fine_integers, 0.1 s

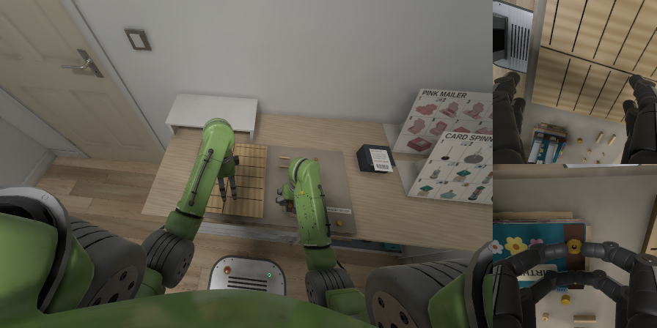R 395 -143 54, 0 -3 -100, 1 100 -3, 12, tips 18 -14 131, 18 14 130, -18 6 129, -18 -6 130. L 415 111 167, 0 0 -100, 97 26 0, 126, tips 18 74 147, 18 -75 147, -18 -74 147, -18 74 147. Base. Camera 99 7 813, 51 5 -86, 10 -99 0
39544,-14256,5363,89,31383,-397,1209,1846,-1408,13050,1842,1401,13030,-1842,592,12941,-1842,-596,12973,41527,11098,16705,19103,24899,-1,12610,1849,7377,14694,1842,-7452,14683,-1842,-7419,14695,-1842,7418,14711,0,0,0

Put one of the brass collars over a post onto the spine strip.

39544,-14252,4578,90,31390,-390,0,1846,-1075,12863,1842,723,12713,-1842,81,12700,-1842,-99,12697,41561,11092,16688,19105,24902,11,12610,1848,7368,14699,1842,-7443,14690,-1842,-7396,14711,-1842,7392,14728,-3,12,-2
